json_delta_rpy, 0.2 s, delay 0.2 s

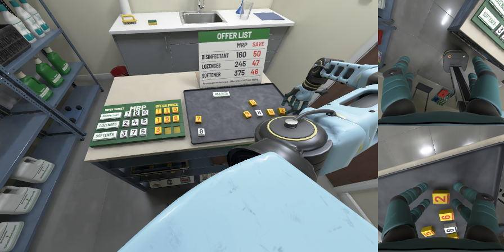R 123 -752 42, 0 0 -100, -69 73 0, 46, tips 19 -31 131, 19 31 131, -19 30 131, -19 -31 131. L 472 272 277, 0 0 -100, 0 -100 0, 112, tips 19 66 131, 19 -66 131, -19 -66 131, -19 66 131. Base. Head -40 54. Camera 108 -49 527, 45 -37 -81, -64 -77 0

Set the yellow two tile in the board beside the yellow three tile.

{"right": {"position": {"x": 0.9, "y": 0.6, "z": -3.0}}}
